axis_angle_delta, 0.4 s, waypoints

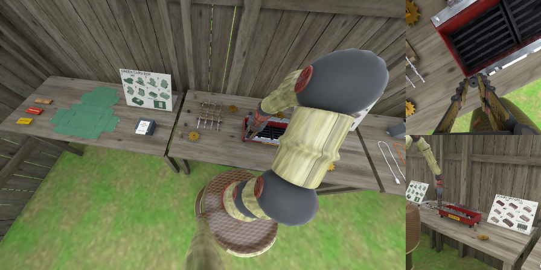R 390 -194 141, 1 0 -100, -73 -68 0, 24. Base. Camera 39 177 922, 46 -9 -88, -18 -98 0

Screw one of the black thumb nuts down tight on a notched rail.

position: 0.1 0.0 -0.2; rotation: 0.41 0.85 0.32 0.1; gripper: 0.0
base: 0.0 0.0 0.0
